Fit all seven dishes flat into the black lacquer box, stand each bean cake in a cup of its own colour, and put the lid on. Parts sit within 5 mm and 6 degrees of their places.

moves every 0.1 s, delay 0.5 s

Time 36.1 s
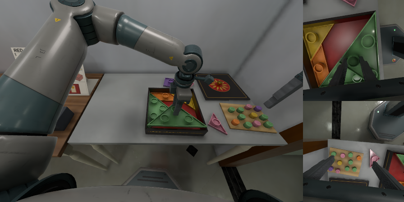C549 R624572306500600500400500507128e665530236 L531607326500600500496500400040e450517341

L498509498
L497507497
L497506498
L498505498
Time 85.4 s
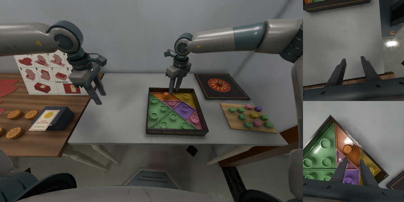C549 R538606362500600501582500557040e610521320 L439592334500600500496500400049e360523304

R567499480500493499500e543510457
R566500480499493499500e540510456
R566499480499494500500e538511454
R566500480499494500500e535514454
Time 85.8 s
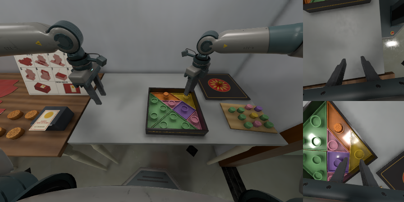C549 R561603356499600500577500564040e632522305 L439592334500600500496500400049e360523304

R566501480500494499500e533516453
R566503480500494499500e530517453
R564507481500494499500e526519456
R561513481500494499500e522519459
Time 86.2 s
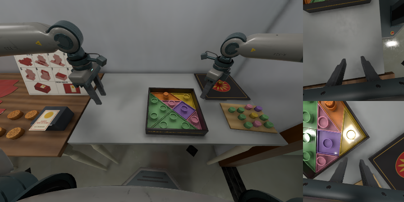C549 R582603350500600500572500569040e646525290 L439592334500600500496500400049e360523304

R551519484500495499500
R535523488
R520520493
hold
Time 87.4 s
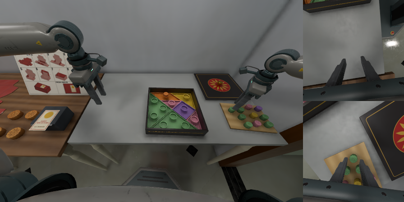C549 R621613338500600500563500577040e661537264 L439591335500600500496500400049e360523304

hold
hold
R499499499
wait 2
R500508499
R500516499
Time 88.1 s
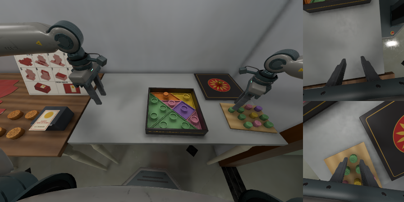C549 R620612339500600500563500577040e661537264 L439591335500600500496500400049e360523304

R500522499
R500522499
R500516499500499500500
hold
hold
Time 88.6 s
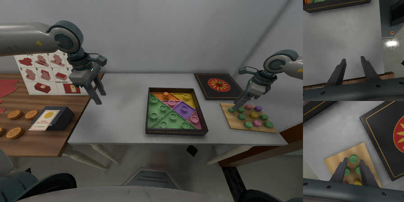C549 R620614339500600500563500577040e661537264 L439591335500600500496500400049e360523304

R500500499500500500486
hold
hold
hold
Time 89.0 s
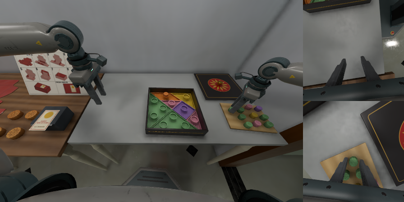C549 R620621338500600500563500578040e661539265 L439591335500600500496500400049e360523304

R499499499
hold
hold
R498488499
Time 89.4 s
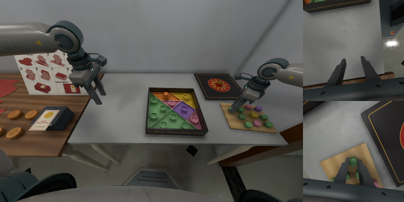C549 R620621339500600500563500578027e661539265 L439591335500600500496500400049e360523304

R493476500e498488502
R480465502500499500500
R465461504
R450466506500498500500
R439474508500497500500
R434484508500497500500e474480545
R431490508500497500500e470480548
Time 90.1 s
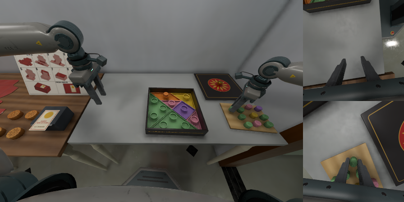C549 R620618338500600500563500578026e661538265 L439591335500600500496500400049e360523304

R430494508500497501500e466481549
R429497508500497501500
R430498508500497501500
R430499509500497501500
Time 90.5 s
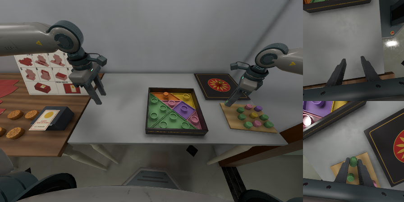C549 R606607341500600500561500579026e657532273 L439591335500600500496500400049e360523304

R430499509500497501500
R430499509500497501500e451490546
R429499508501497501500
R430500508501497500500
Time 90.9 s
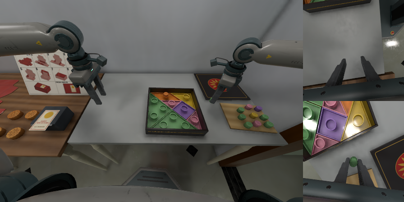C549 R584605344501600500559500581026e647526288 L439592335500600500496500400049e360523304

R430500508500497500500
R430499508500497501500e441496537
R430499508500497501500e440495533
R431499508501497501500e439498530
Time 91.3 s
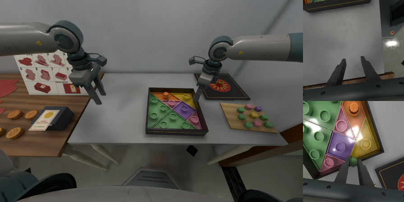C549 R559605348500600500556500583026e629521307 L439591334500600500496500400049e360523304

R432500508e438500527
R434501508501497501500
R445501506
R458502504
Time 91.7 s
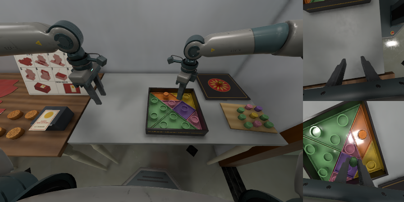C549 R536605351501600499553500585026e610519320 L439592334500600500496500400049e360523304

R476501502
hold
R496500500
hold
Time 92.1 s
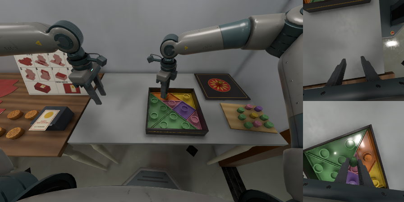C549 R514605354500600500550500587026e591519328 L439591334500600500496500400049e361523304

hold
hold
R501499499
hold
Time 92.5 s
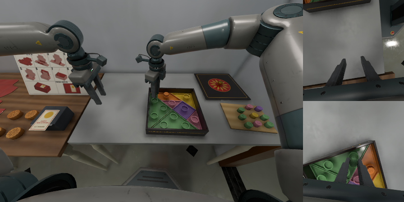C549 R506606355500600500549500587026e586520329 L440591334500600500496500400049e361523304

R503499499
hold
hold
hold
hold
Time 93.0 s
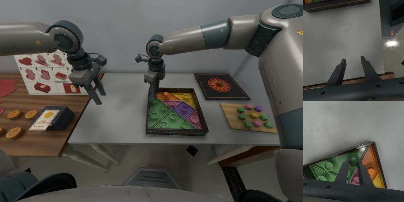C549 R506606355500600500549500587026e585520330 L440591334500600500496500400049e361523304

R501508498
R501517498
R501523498
R501523499
R501520499
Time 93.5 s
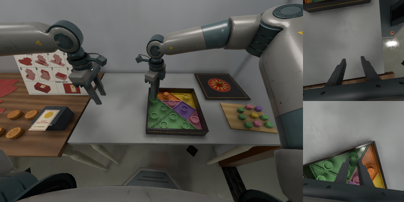C549 R506606355500600500549500587026e586520330 L439591334500600500496500400049e361523304

R501516499
R501510499
hold
hold
